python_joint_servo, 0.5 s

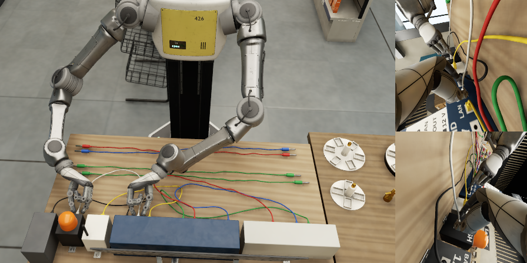R joints 25 48 -30 66 -52 32 25, 755 -364 49, 89 -1 -46, 1 100 0, 7, tips 16 34 134, 17 67 136, 7 47 80, -11 44 71. L joints 61 15 -86 65 -22 -24 27, 757 -151 48, 89 -1 -45, 1 100 0, 7, tips 16 -34 135, 17 -67 135, 6 -47 80, -11 -44 71. Torso joints 752. Base. Camera 1385 49 1246, -65 0 -76, -3 100 3
right.servo_j([0.435, 0.841, -0.519, 1.150, -0.906, 0.561, 0.433])
right.gripper.move(0.007)
right.move_thumb(0.016, 0.034, 0.134)
right.move_index(0.017, 0.067, 0.136)
right.move_middle(0.007, 0.047, 0.080)
right.move_ring(-0.011, 0.044, 0.071)
left.servo_j([1.058, 0.259, -1.495, 1.135, -0.390, -0.417, 0.467])
left.gripper.move(0.007)
left.move_thumb(0.016, -0.034, 0.135)
left.move_index(0.017, -0.067, 0.135)
left.move_middle(0.006, -0.047, 0.080)
left.move_ring(-0.011, -0.044, 0.071)
torso.move(0.752)
base.move(0.000, 0.000, 0.000)

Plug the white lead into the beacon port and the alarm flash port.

right.gripper.move(0.000)
right.move_thumb(0.017, 0.041, 0.135)
right.move_index(0.018, 0.060, 0.136)
left.servo_j([1.061, 0.261, -1.497, 1.139, -0.385, -0.419, 0.466])
left.gripper.move(0.001)
left.move_thumb(0.017, -0.040, 0.135)
left.move_index(0.018, -0.062, 0.136)
